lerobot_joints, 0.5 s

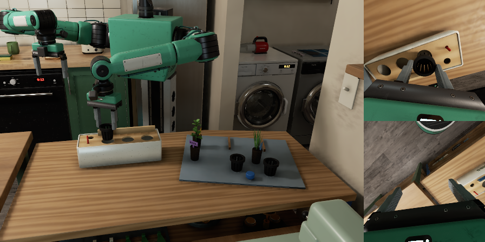R joints 108 50 -92 111 -75 97 -118, 525 -227 270, 0 0 -100, 0 100 0, 110. L joints 100 21 -103 81 -80 82 56, 663 74 147, 0 0 -100, -4 -100 0, 51. Torso joints 647. Base. Camera 1609 607 643, -88 -24 -41, -27 96 2
{"right_j1.pos": 108.2, "right_j2.pos": 49.5, "right_j3.pos": -92.0, "right_j4.pos": 111.0, "right_j5.pos": -74.8, "right_j6.pos": 96.7, "right_j7.pos": -117.9, "right_grip.pos": 100, "left_j1.pos": 99.6, "left_j2.pos": 21.1, "left_j3.pos": -103.3, "left_j4.pos": 80.9, "left_j5.pos": -79.9, "left_j6.pos": 81.7, "left_j7.pos": 55.5, "left_grip.pos": 47, "t1.pos": 646.9, "forward.pos": 0.0, "left.pos": 0.0, "turn_left.pos": 0.0}

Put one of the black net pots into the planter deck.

{"right_j1.pos": 108.2, "right_j2.pos": 49.5, "right_j3.pos": -92.0, "right_j4.pos": 110.9, "right_j5.pos": -74.8, "right_j6.pos": 96.7, "right_j7.pos": -117.9, "right_grip.pos": 100, "left_j1.pos": 97.2, "left_j2.pos": 20.9, "left_j3.pos": -104.3, "left_j4.pos": 81.0, "left_j5.pos": -81.8, "left_j6.pos": 79.4, "left_j7.pos": 56.0, "left_grip.pos": 46, "t1.pos": 647.0, "forward.pos": 0.1, "left.pos": -0.1, "turn_left.pos": 0.0}
